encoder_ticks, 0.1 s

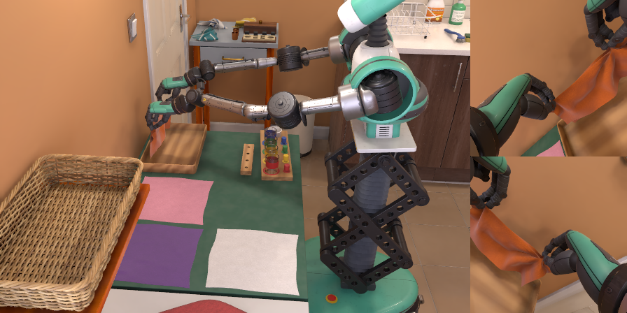R joints 72 21 -62 48 38 -30 23, 787 -167 940, 42 1 -91, 89 20 41, 0, tips 17 47 121, 24 56 125, 3 50 122, -10 43 56, -22 42 51. L joints 74 -3 -56 30 16 -33 34, 785 16 937, 41 0 -91, -89 19 -41, 0, tips 19 -41 122, 23 -55 124, 7 -45 124, -10 -43 56, -22 -42 51. Torso joints 276. Base. Camera 336 1587 1782, 8 -85 -52, -100 -10 1
2870,2287,1337,2589,2479,1705,2305,0,17,47,121,24,56,125,3,50,122,-10,43,56,-22,42,51,2891,2014,1411,2392,2226,1676,2439,0,19,-41,122,23,-55,124,7,-45,124,-10,-43,56,-22,-42,51,276,0,0,2048

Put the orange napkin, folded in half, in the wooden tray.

2872,2270,1334,2556,2505,1704,2278,0,19,70,108,20,41,118,5,42,117,-11,43,56,-21,42,51,2898,1990,1417,2336,2255,1693,2408,0,17,-52,118,22,-53,123,5,-39,120,-11,-43,56,-21,-41,51,276,0,0,2048
